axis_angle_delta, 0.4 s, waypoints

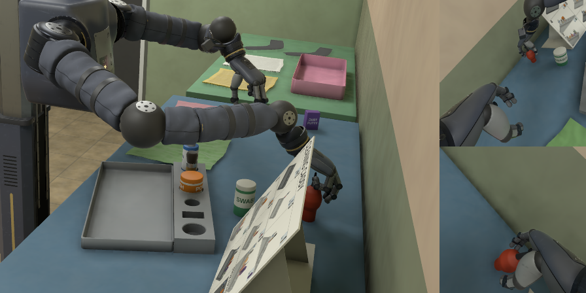R 702 -215 65, 0 0 -100, 98 21 0, 60, tips 15 7 125, 24 83 125, 6 83 126, -10 40 66, -21 39 59. L 506 54 171, 0 0 -100, -91 42 0, 41, tips 15 -18 124, 23 -75 125, 7 -75 126, -10 -40 66, -21 -39 60. Base. Camera 594 -1490 669, -9 92 -37, 99 13 9

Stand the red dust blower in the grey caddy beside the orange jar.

right position: 0.0 0.0 -0.4; gripper: 4.9; thumb: 0.1 0.5 -0.1; index: -0.1 -0.8 0.0; middle: 0.0 -0.8 -0.1; ring: 0.0 0.0 0.0; little: 0.0 0.0 -0.1
left position: 0.0 0.0 0.0; gripper: 4.1; thumb: 0.0 0.0 0.0; index: 0.0 0.0 0.0; middle: 0.0 0.0 0.0; ring: 0.0 0.0 0.0; little: 0.0 0.0 0.0
